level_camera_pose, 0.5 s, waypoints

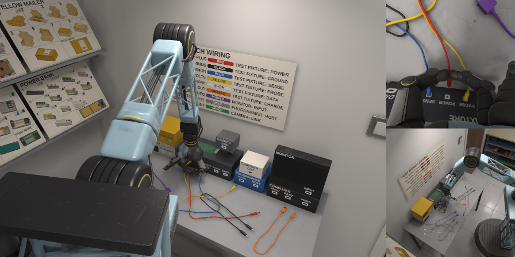R 7 943 1135, 2 100 0, -90 2 43, 0, tips 0 -14 158, 30 126 156, 0 7 161, -30 126 155. Base. Camera 975, 1 52 86, 100 -2 0
R502736534502600500410502543000t500500500i500500500m500500500r500500500 B500500500

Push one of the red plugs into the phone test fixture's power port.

R505734538t500502498m500494497r500498502
